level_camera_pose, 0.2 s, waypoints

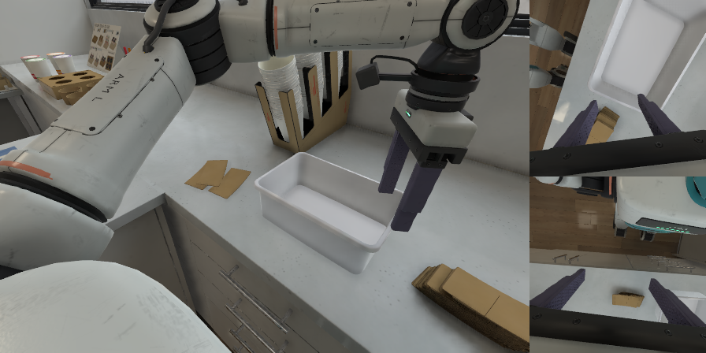R 240 55 -39, 0 100 0, -71 0 71, 128. L 211 274 306, 0 100 -1, 15 0 99, 80. Base. Head 45 36. Camera 413, 0 58 81, 100 0 0
R560514240500600500429500571128 L553569326500600499515500599080 B500500500 E500500

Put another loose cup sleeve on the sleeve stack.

L541566336500600500495500600080
